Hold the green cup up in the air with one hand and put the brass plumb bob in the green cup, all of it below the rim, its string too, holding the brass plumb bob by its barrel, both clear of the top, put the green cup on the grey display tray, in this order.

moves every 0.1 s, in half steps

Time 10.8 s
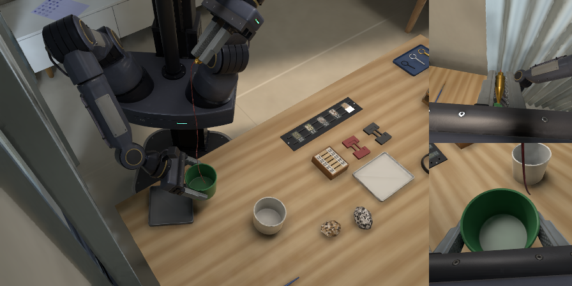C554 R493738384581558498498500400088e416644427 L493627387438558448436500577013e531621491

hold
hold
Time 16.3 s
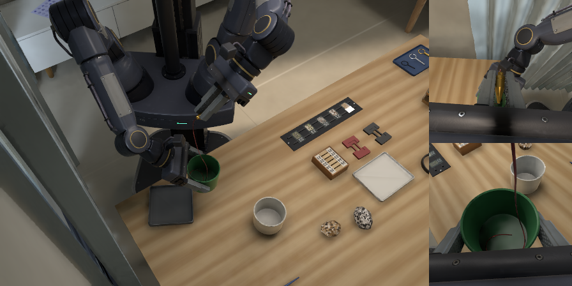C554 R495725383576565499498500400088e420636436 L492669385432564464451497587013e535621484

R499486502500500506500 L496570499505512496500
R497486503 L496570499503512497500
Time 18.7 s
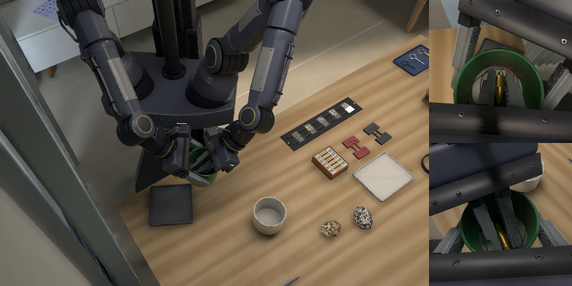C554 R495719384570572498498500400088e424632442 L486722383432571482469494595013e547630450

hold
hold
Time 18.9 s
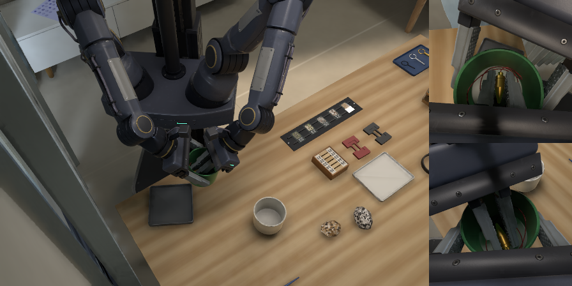C554 R495719384570572498498500400088e424632442 L486722383432571482469494595020e547630450

hold
L503494503
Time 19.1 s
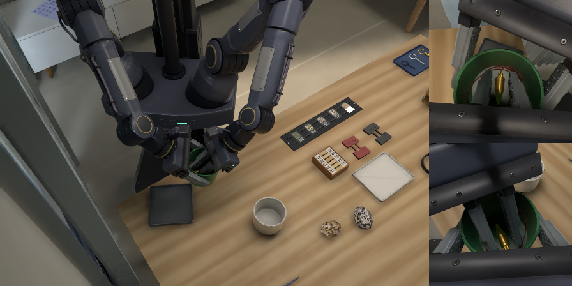C554 R495719384570572498498500400088e424632442 L486722383432571482469494595023e547630450

L510486505
L521474508
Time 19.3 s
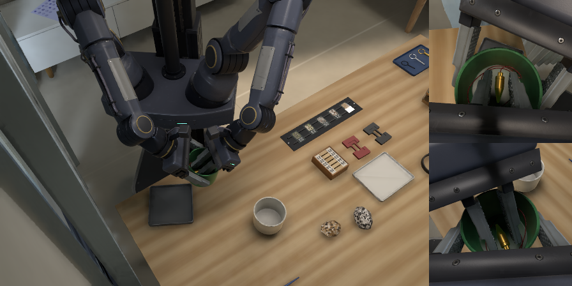C554 R495719384570572498498500400088e424632442 L487721383432571482469494595023e547629452

R497498503 L534460511
L543450512
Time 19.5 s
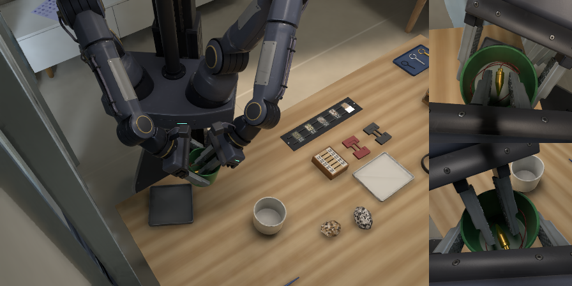C554 R495719384570572499498500400088e424632442 L490717384432571482468494595023e546628455

R497498503 L548448515
R490502501499504498500 L546450516
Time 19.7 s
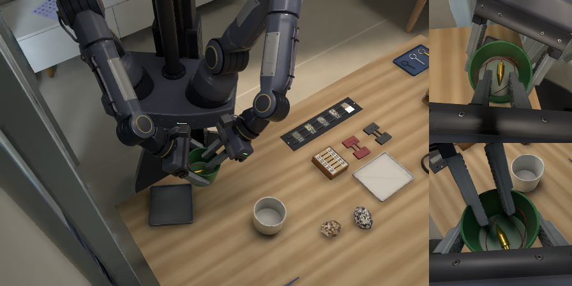C554 R495719384570572498498500400088e424632442 L495712385432571482468494595023e544626460

R480514497501508496500 L546456514499502502500
R464528492500516492500 L542464515497502503500
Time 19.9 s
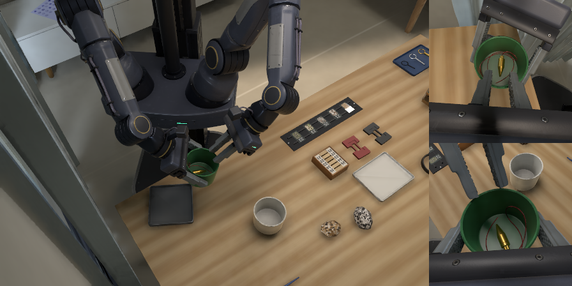C554 R493720384571571497495500400088e422632442 L500707386432571482469494595023e543625464

R450544486499524488500 L544470514495504506500
R439552483497528484500 L540474515493506506540
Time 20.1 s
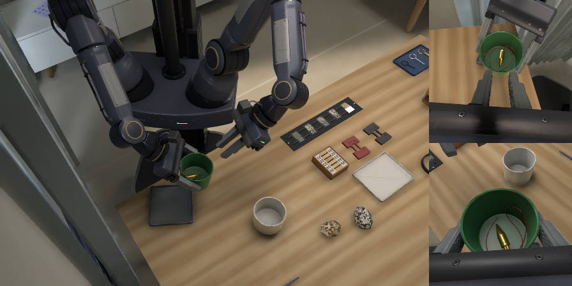C554 R489725382573568491487500401088e418633440 L505704388430569481470495595023e542624467

R434558480497530482500e435526463 L542478515492506507540
R434558480497532484500 L537480514493504506540
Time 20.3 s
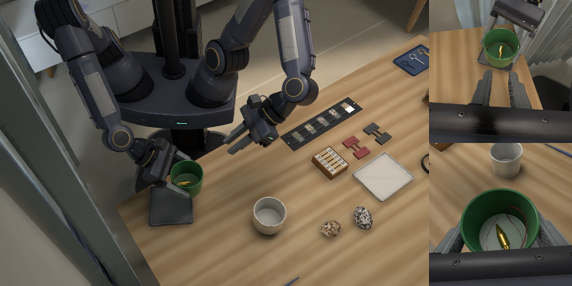C554 R482731380576563482477500403088e411636436 L509702389428567481472498596023e542624468

R434558482497530490500 L531484512495504506540
R444550485498526494500 L524486510495502504540
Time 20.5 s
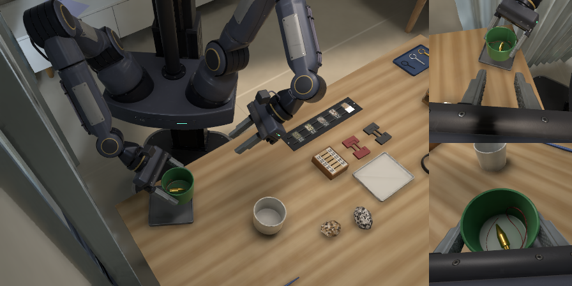C554 R475737378576560473466500406088e404639432 L513700390427565481473499596047e542624469

R460536491499518498500 L514492506497502503540
R478518496498510501500 L506496507498502501540
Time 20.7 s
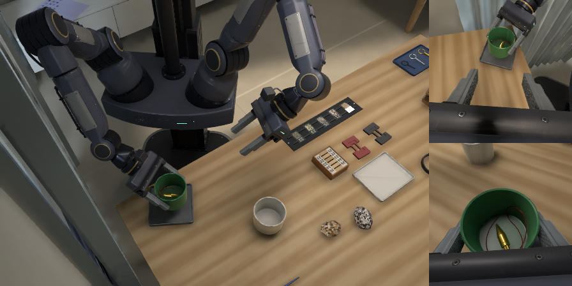C554 R471741377574559468460501409088e401641430 L515699391426564480474500596070e542623469

R491508498 L503498503500500500540
L499498502
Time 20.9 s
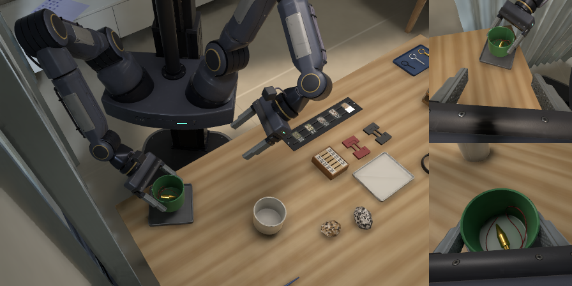C554 R470742376573559466458500409088e400642430 L515699391426564480474500597099e542623469

hold
hold
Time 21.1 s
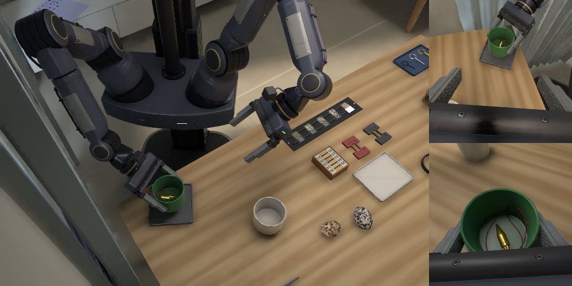C554 R470742376573559466458500409088e401642430 L515699391426564480474500596110e542623469

hold
hold
R499504502499500498500
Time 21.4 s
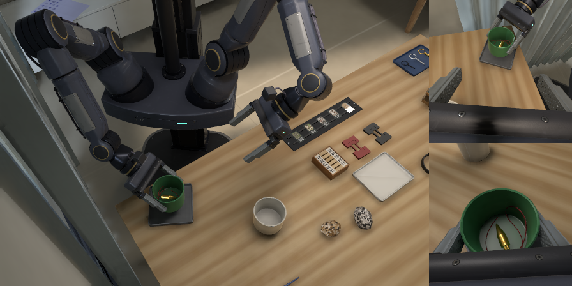C554 R470742376573559466458500409088e401642430 L515699391426564480474500596110e542623469

R498510501
R498520501
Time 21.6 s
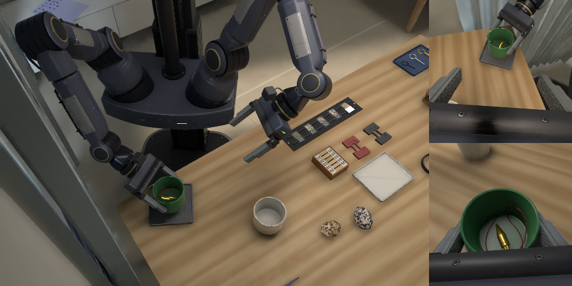C554 R470744376574558466458500409088e400643429 L515699391426564480474500596110e542623469

R500524500
R501524502
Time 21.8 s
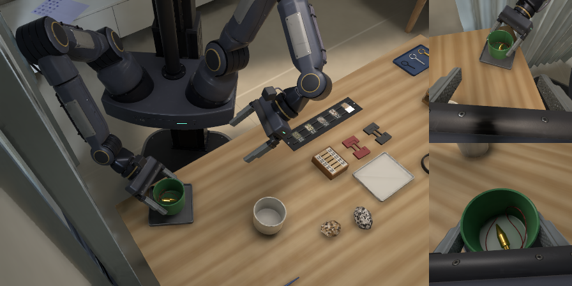C554 R470747376574558466458500409088e401645427 L515699391426564480474500596110e542623469

R499518502
R499512502
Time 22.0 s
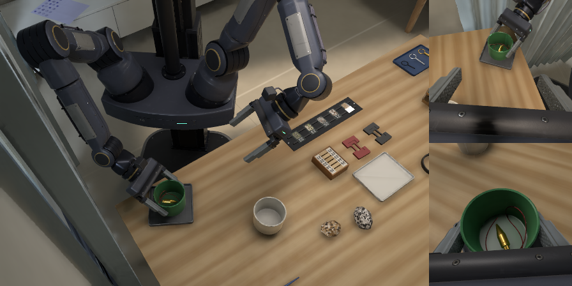C554 R470749376574558466458500409088e401646425 L515699391426564480474500596110e542623469

R499506502
R499502502
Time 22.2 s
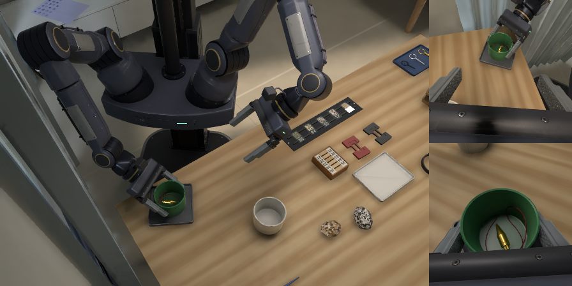C554 R470749376574558466458500409088e401647425 L515699391426564480474500596110e542623469

hold
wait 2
R498498501500500500522
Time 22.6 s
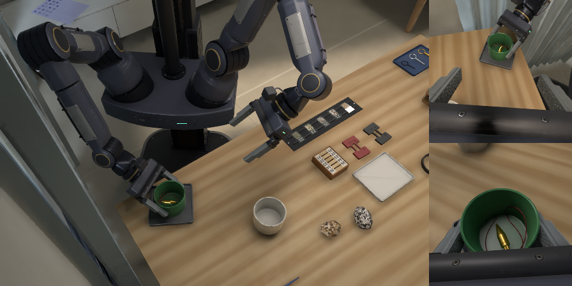C554 R470750376574558466458500409088e401647425 L515699391426564480474500596110e542623469

hold
hold
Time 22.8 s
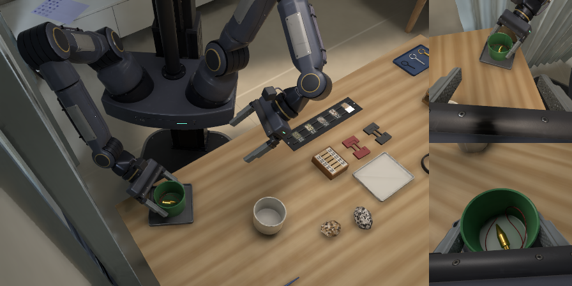C554 R470750376574559466458500409088e401647425 L515699391426564480474500596110e542623469

hold
hold
hold
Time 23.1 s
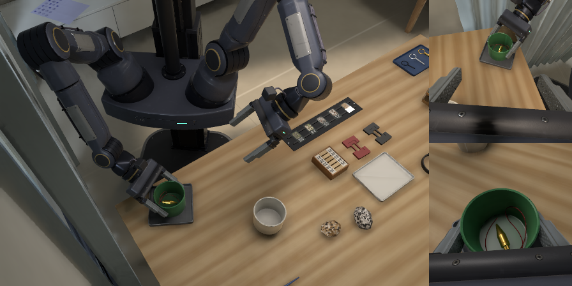C554 R470750376574559466458500409088e401647425 L515699391426564480474500596110e542623469

hold
hold
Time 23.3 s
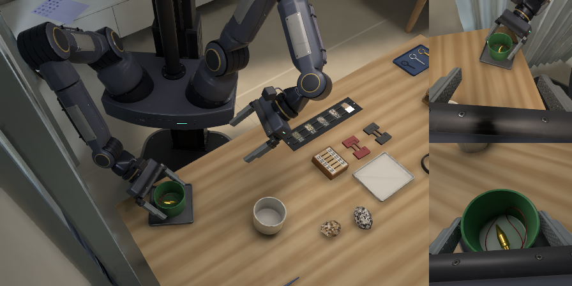C554 R470750376574558466458500409110e401647425 L515699391426564480474500596110e542623469

hold
hold
R497494503
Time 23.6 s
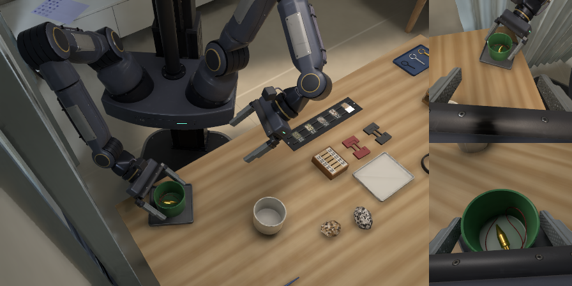C554 R470750376574558466458500409110e401647425 L515699391426564480474500596110e542623469

R493484506
R484468509
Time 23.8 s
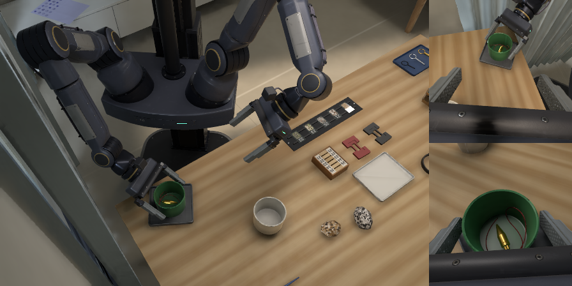C554 R469748376574559466458500409110e401646426 L515699391426564480474500596110e542623469

R475448514
R469434515
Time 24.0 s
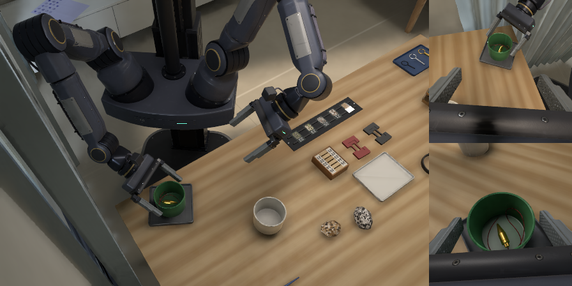C554 R467743377574558466458500409110e398642430 L515699391426564480474500596110e542623469

R467430516
R467432516
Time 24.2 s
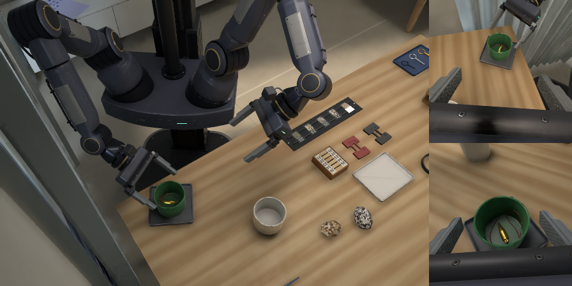C554 R464736379574558466458500409110e396637436 L515699391426564480474500596110e542623469

R469434515
R475448514
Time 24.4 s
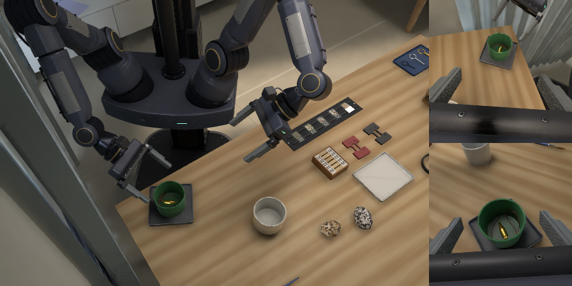C554 R460730380573559466458500409110e394633442 L515699391426564480474500596110e542624469

R484462509
R489480505
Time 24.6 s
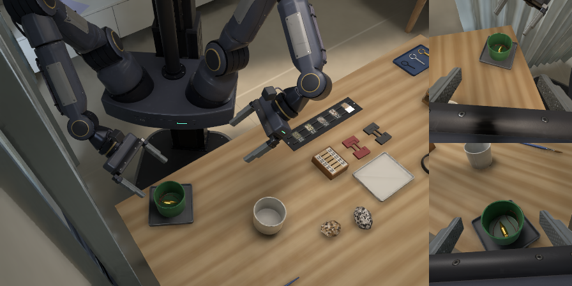C554 R458726381574559466458500409110e393631446 L515699391426564480474500596110e542624469

hold
hold
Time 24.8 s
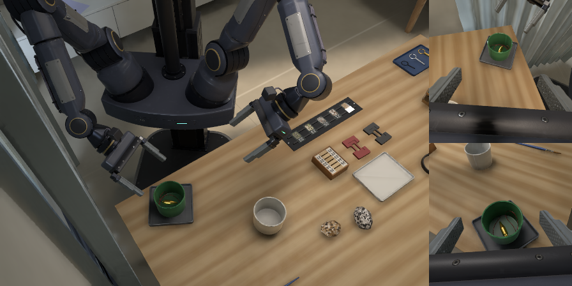C554 R458725381574559466458500409110e393630447 L515699391426564480474500596110e542624469

hold
hold
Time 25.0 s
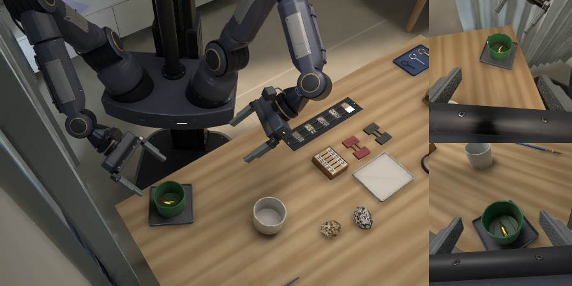C554 R458725381574559466458500409110e393630447 L515699391426564480474500596110e542624469

hold
hold
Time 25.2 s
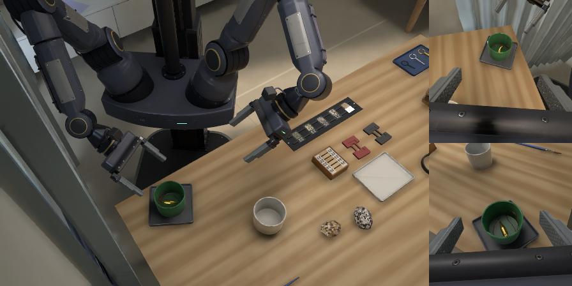C554 R458725381574559466458500409110e393630447 L515699391426564480474500596110e542623469

hold
hold
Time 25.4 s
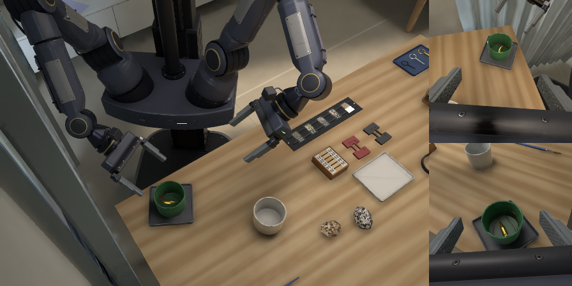C554 R458725381574558466458500409110e393630447 L515699391426564480474500596110e542623469

hold
hold
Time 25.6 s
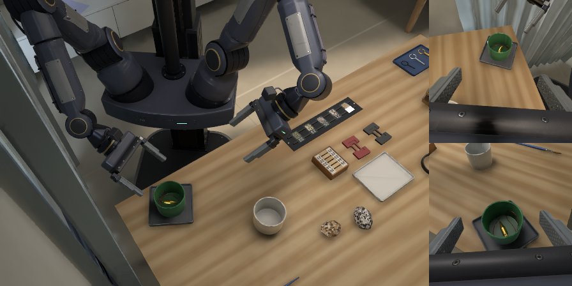C554 R458725381574558466458500409110e393630447 L515699391426564480474500596110e542623469

done
